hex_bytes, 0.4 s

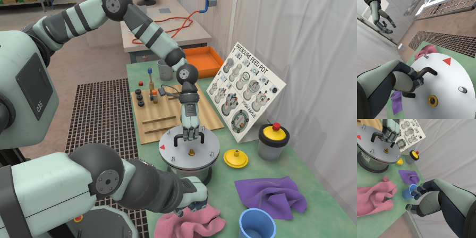R 4 460 267, 0 100 0, 84 0 55, 22, tips 13 22 105, 20 56 105, 5 56 105, -8 34 56. L 10 540 563, -4 100 1, -13 -1 99, 0, tips 13 -37 103, 18 -43 105, 4 -39 102, -10 -41 101. Camera 719, -2 63 77, 100 3 0

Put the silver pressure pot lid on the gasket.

800800800800800800B998008008008008008008008008008008008008047FB825800800800FFF7D19588D98146F489D8017C08267F27BF824
